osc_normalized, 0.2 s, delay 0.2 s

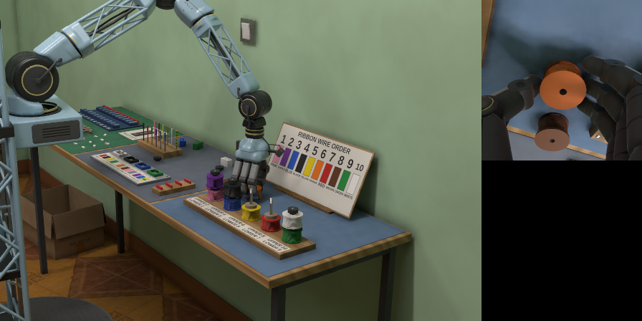R 678 -263 30, 0 0 -100, -86 -51 0, 49, tips 0 -36 175, 30 33 177, 0 36 178, -30 33 178. Base. Camera -384 -2140 821, 45 84 -31, 88 -47 1

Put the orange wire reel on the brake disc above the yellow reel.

[0.001, 0.000, 0.011, 0.000, 0.000, 0.000, 0.58, 0.000, 0.010, 0.000, 0.000, -0.021, 0.000, 0.000, -0.030, -0.001, 0.000, -0.021, 0.000, 0.000, 0.000, 0.000]
